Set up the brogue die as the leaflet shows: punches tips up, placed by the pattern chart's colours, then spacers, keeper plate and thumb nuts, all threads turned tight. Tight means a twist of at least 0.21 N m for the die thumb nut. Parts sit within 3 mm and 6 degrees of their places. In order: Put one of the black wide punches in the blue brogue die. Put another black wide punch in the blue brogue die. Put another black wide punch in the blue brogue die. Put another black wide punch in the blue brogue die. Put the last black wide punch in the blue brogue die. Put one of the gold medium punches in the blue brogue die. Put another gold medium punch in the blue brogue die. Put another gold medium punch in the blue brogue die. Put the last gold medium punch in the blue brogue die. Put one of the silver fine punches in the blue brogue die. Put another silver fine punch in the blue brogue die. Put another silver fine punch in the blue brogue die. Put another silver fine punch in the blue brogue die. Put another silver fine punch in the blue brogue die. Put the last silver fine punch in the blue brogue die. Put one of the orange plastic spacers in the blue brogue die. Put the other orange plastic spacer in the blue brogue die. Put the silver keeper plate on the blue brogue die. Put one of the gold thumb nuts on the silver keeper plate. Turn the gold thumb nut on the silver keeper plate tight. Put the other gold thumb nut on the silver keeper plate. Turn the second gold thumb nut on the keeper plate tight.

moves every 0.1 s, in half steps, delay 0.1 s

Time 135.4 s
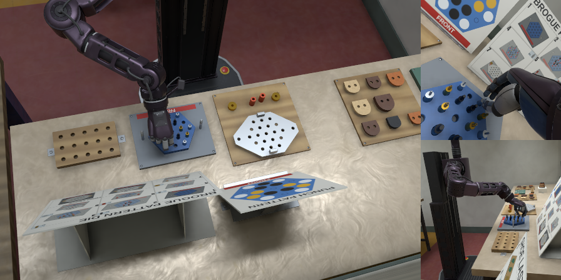C565 R494759369502600492527492404007t512529603i519548605m504551605r491536547l482535542e428706427

R572462547501486501500m501509500r500499504l500499503
R590482559501482501500t500493500l501498505
R597494563501478501500i500503500r500500502
R597498563501476501500l501499503
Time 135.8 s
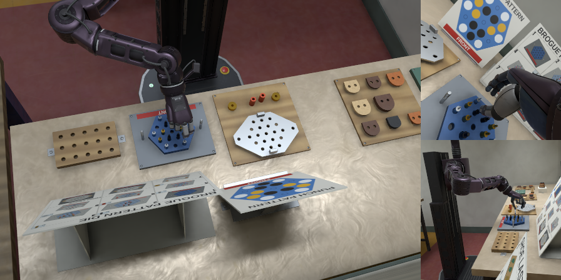C565 R508753378503600492537492407029t512519604i520560605m505560605r491534551l482533547e431705423

R597500563501474501500t500499500r500500502
R599500565503472503500r500500502l500500501e563520461
R599500565504470501500l500500501e570506459
R597498563503470500500r500500502l500500501e577484455
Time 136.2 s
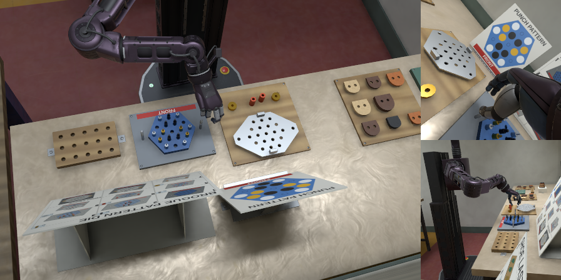C565 R527753391502600494553494416030t512518604i520561605m505561605r492534553l482533549e443711416

R597498563503472500500e583468452
R593498562501474501500e591458454
R589500561501476501500e595452461
R579508554501478501500e586462471
